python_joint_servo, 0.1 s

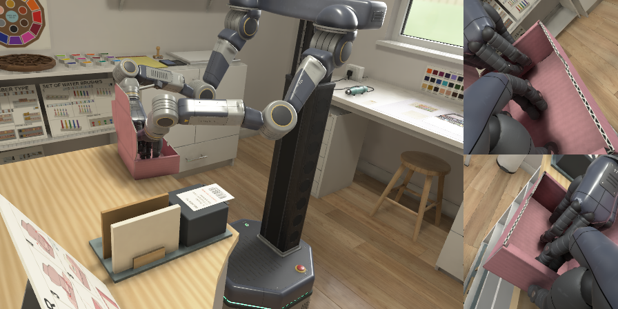R joints 0 37 6 68 37 -97 -77, 536 -114 850, 3 6 -100, 19 98 6, 3, tips 16 38 123, 24 56 124, 6 57 122, -10 44 56, -22 42 51. L joints 9 56 -51 47 75 -77 -76, 559 6 837, 4 -2 -100, 12 99 -1, 39, tips 15 -23 123, 23 -79 125, 6 -74 125, -9 -40 62, -21 -40 56. Torso joints 585. Base. Camera 1049 943 1389, -59 -68 -43, -78 61 10
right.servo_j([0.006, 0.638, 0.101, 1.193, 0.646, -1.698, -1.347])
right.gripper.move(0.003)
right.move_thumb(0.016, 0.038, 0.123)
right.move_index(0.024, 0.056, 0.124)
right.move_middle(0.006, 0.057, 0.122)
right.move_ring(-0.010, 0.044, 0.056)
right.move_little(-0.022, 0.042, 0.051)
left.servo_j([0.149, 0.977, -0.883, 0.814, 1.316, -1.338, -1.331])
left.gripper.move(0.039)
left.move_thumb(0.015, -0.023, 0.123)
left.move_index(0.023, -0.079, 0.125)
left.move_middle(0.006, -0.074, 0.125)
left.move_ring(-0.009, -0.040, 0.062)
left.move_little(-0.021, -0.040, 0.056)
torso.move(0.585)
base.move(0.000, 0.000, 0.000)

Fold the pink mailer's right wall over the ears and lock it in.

right.servo_j([0.006, 0.633, 0.099, 1.138, 0.637, -1.666, -1.369])
right.gripper.move(0.000)
right.move_thumb(0.017, 0.052, 0.118)
right.move_index(0.022, 0.050, 0.122)
right.move_middle(0.006, 0.053, 0.122)
right.move_ring(-0.010, 0.043, 0.057)
left.servo_j([0.140, 0.977, -0.885, 0.787, 1.316, -1.336, -1.346])
left.move_thumb(0.015, -0.021, 0.123)
left.move_index(0.023, -0.075, 0.125)
left.move_middle(0.006, -0.075, 0.125)
left.move_ring(-0.010, -0.040, 0.060)
left.move_little(-0.021, -0.040, 0.054)
torso.move(0.583)
